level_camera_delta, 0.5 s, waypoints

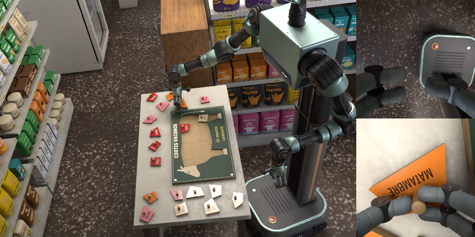R -180 1539 1679, 0 100 0, -18 0 -98, 4, tips 0 -11 129, 12 11 130, -12 10 131. L 276 1475 1016, 0 100 -1, -34 0 94, 18, tips 0 18 129, 12 -17 131, -12 -17 131. Base. Camera 2375, -9 70 71, 99 12 0

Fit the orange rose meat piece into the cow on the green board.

R500493500500500500497t500501499i500499500m500498500 L500500500500500500501t500500500i500500500m500500500 B500500500
